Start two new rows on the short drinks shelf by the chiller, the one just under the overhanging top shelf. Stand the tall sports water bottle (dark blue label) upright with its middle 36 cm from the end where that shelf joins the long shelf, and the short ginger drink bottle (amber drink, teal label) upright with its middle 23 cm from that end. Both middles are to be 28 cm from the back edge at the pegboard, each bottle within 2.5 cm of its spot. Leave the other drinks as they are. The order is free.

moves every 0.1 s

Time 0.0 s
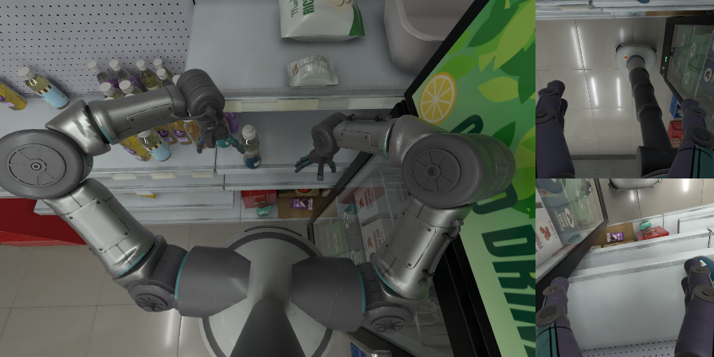C567 R533638315500600500400500507083t500450596i508549597m492549597e556561278 L474615317500600500600500492083t500550596i508451597m492451597e430566283

hold
R500502500 L500502500
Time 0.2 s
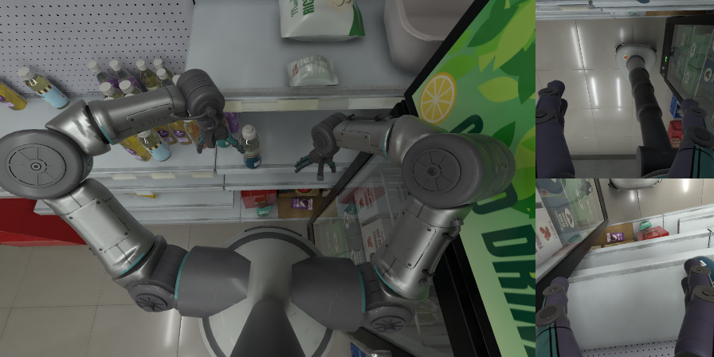C567 R533639315500600500400500507083t500450596i508549597m492549597e556561278 L474615317500600500600500492083t500550596i508451597m492451597e430566283

R500507500e500508500 L500508500e500508500
R500515500e500516499 L500515500e500516500
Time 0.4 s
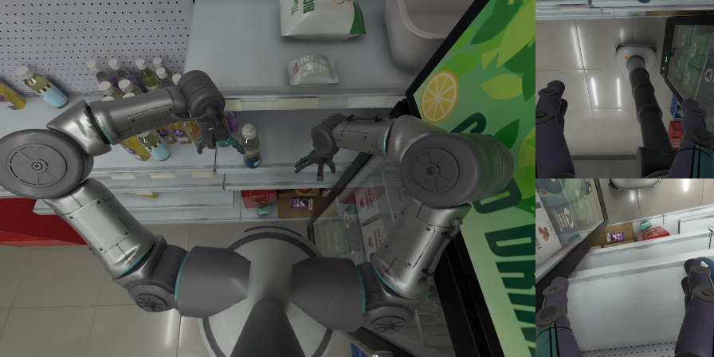C567 R533639315500600500400500507083t500450596i508549597m492549597e556560279 L474616317500600500600500493083t500550596i508451597m492451597e430565283

R500521500e500521500 L500520499e500521500
R500525500e499522502 L500525499e499522501
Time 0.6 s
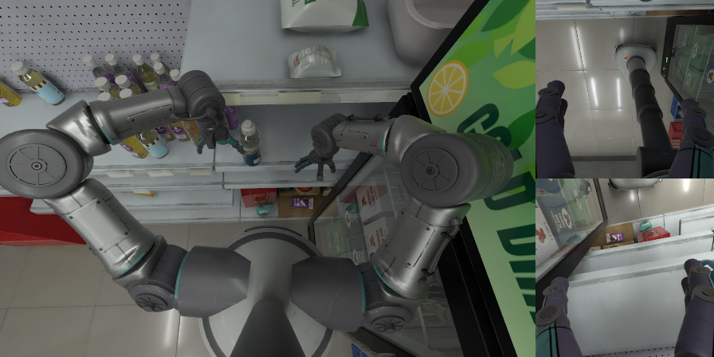C567 R533639315500600500400500507083t500450596i508549597m492549597e556560279 L474616316500600500600500492083t500550596i508451597m492451597e430565283

R500524499e499522502 L500525500e500521501
R500521499e500520500 L500521500e500520500
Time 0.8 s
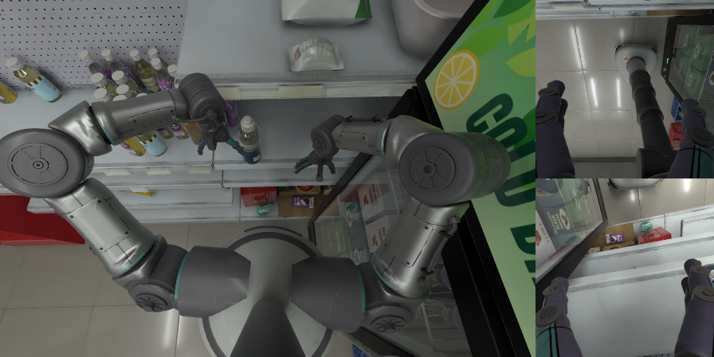C567 R533640315500600500400500507083t500450596i508549597m492549597e556560279 L474617317500600500600500493083t500550596i508451597m492451597e430565283

R500520500e500520500 L500519499e500520500
R500519500e500520500 L500518499e500520500
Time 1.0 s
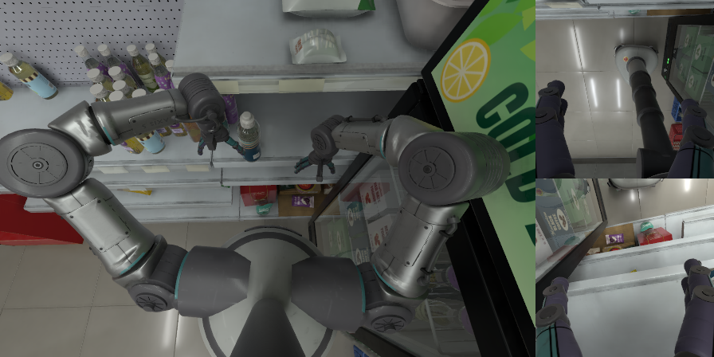C567 R533640315500600500400500507083t500450596i508549597m492549597e556560279 L474617316500600500600500493083t500550596i508451597m492451597e429565283

R500518499e501519499 L500518500e500520500
R500519499e500520500 L500520500e500520500
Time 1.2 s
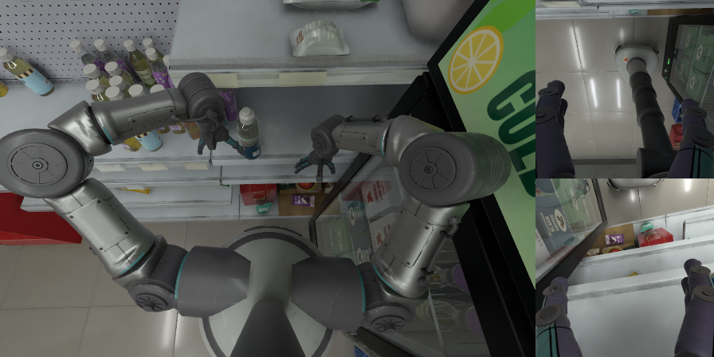C567 R533640315500600500400500507083t500450596i508549597m492549597e556560279 L474617317500600500600500492083t500550596i508451597m492451597e429565283

R500519500e500520500 L500519500e500520500
R500515500e501519498 L500515500e501519499
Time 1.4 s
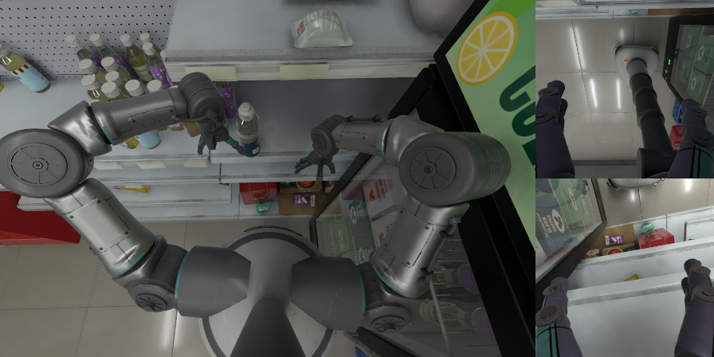C567 R533640315500600500400500507083t500450596i508549597m492549597e556560279 L474616317500600500600500492083t500550596i508451597m492451597e429565283

R500508500e502512497 L500508500e501513498
hold
